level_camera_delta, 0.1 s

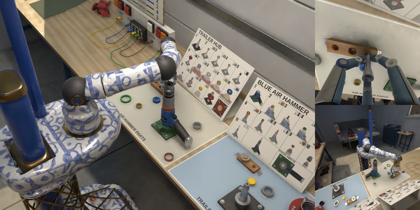R 54 1164 1405, 0 100 1, 33 1 -94, 12, tips 0 -14 147, 13 7 147, -12 7 147. Base. Camera 1231, 0 68 73, 100 0 0

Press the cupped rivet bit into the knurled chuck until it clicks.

R500500500500500500494t500505500i499500500m501500500 B500500500
